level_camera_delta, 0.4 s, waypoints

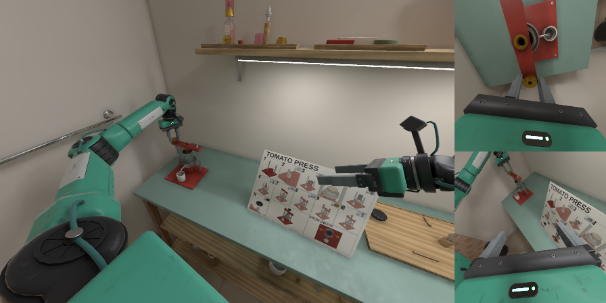R 269 273 279, -60 58 56, 78 25 57, 110. L -298 442 735, 0 100 0, -73 0 -68, 34. Base. Camera 658, 0 58 81, 100 0 0

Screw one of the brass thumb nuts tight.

R500500500 L499499500500395500500 B500500500
